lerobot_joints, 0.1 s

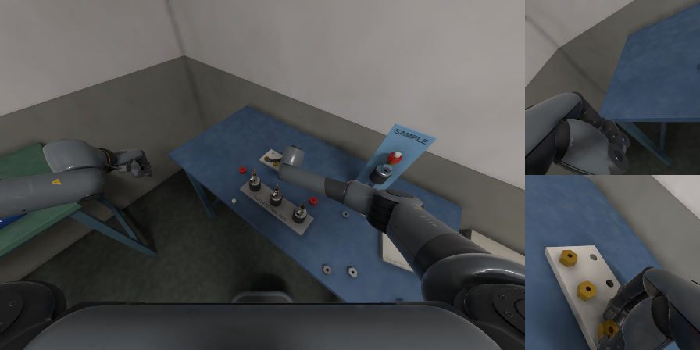R joints 48 28 -70 65 21 -53 77, 689 -113 29, 0 1 -100, 98 -17 0, 17, tips 17 29 123, 25 63 125, 6 63 125, -13 42 57. L joints 55 112 -87 128 46 -27 63, 498 401 222, 1 0 -100, -100 0 -1, 0, tips 36 -57 88, 24 -51 125, 6 -45 84, -13 -42 82. Torso joints 798. Base. Head 0 52. Camera 125 0 696, 62 0 -79, 0 -100 0
{"right_j1.pos": 47.9, "right_j2.pos": 27.8, "right_j3.pos": -69.9, "right_j4.pos": 64.9, "right_j5.pos": 21.0, "right_j6.pos": -52.8, "right_j7.pos": 77.2, "right_grip.pos": 18, "right_thumb_x.pos": 16.7, "right_thumb_y.pos": 29.1, "right_thumb_z.pos": 123.1, "right_index_x.pos": 25.0, "right_index_y.pos": 63.0, "right_index_z.pos": 124.8, "right_middle_x.pos": 5.6, "right_middle_y.pos": 62.8, "right_middle_z.pos": 124.5, "right_ring_x.pos": -13.5, "right_ring_y.pos": 41.9, "right_ring_z.pos": 57.0, "left_j1.pos": 55.1, "left_j2.pos": 111.6, "left_j3.pos": -86.9, "left_j4.pos": 127.9, "left_j5.pos": 46.3, "left_j6.pos": -26.6, "left_j7.pos": 62.9, "left_grip.pos": 0, "left_thumb_x.pos": 36.1, "left_thumb_y.pos": -57.2, "left_thumb_z.pos": 87.5, "left_index_x.pos": 23.8, "left_index_y.pos": -51.3, "left_index_z.pos": 125.2, "left_middle_x.pos": 5.6, "left_middle_y.pos": -44.8, "left_middle_z.pos": 84.2, "left_ring_x.pos": -12.9, "left_ring_y.pos": -41.9, "left_ring_z.pos": 81.5, "t1.pos": 797.8, "forward.pos": 0.0, "left.pos": 0.0, "turn_left.pos": 0.0, "pan.pos": 0.0, "tilt.pos": 51.9}

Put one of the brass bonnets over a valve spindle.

{"right_j1.pos": 48.0, "right_j2.pos": 27.7, "right_j3.pos": -70.0, "right_j4.pos": 64.7, "right_j5.pos": 21.2, "right_j6.pos": -52.7, "right_j7.pos": 77.1, "right_grip.pos": 3, "right_thumb_x.pos": 19.5, "right_thumb_y.pos": 52.7, "right_thumb_z.pos": 114.4, "right_index_x.pos": 24.0, "right_index_y.pos": 49.5, "right_index_z.pos": 120.5, "right_middle_x.pos": 5.6, "right_middle_y.pos": 51.2, "right_middle_z.pos": 119.5, "right_ring_x.pos": -13.3, "right_ring_y.pos": 41.5, "right_ring_z.pos": 57.2, "left_j1.pos": 55.1, "left_j2.pos": 111.5, "left_j3.pos": -86.8, "left_j4.pos": 127.9, "left_j5.pos": 46.4, "left_j6.pos": -26.6, "left_j7.pos": 62.9, "left_grip.pos": 0, "left_thumb_x.pos": 24.5, "left_thumb_y.pos": -46.2, "left_thumb_z.pos": 81.2, "left_index_x.pos": 23.4, "left_index_y.pos": -48.5, "left_index_z.pos": 124.2, "left_middle_x.pos": 5.6, "left_middle_y.pos": -43.3, "left_middle_z.pos": 77.5, "left_ring_x.pos": -13.0, "left_ring_y.pos": -39.9, "left_ring_z.pos": 67.8, "t1.pos": 797.7, "forward.pos": 0.0, "left.pos": 0.0, "turn_left.pos": 0.0, "pan.pos": 0.0, "tilt.pos": 51.9}
